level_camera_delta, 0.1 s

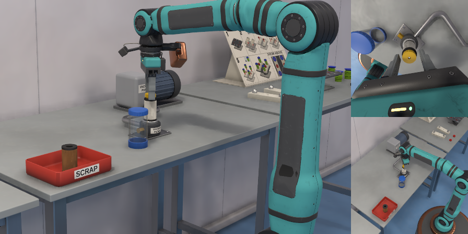R -70 396 1797, 0 100 0, -19 0 98, 51. Camera 530, 1 25 97, 100 -2 0

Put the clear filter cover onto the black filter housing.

R500491500500487500503
